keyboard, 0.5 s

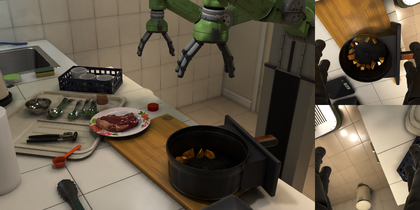R -10 425 1403, -4 100 -6, -98 -5 -18, 126, tips 18 -74 147, 18 74 147, -18 74 147, -18 -74 147. L 134 323 883, -7 100 5, 99 6 14, 126, tips 18 74 147, 18 -74 147, -18 -74 147, -18 74 147. Camera 622, 0 44 90, 100 1 0

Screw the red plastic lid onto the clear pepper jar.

R> a19 r9 s3 i1 q15 j3 x19 thumb 0 12 0 index 0 -13 0 middle 0 -13 0 ring 0 13 0 L> a14 f12 w31 e1 x20 thumb 0 -13 0 index 0 13 0 middle 0 13 0 ring 0 -13 0
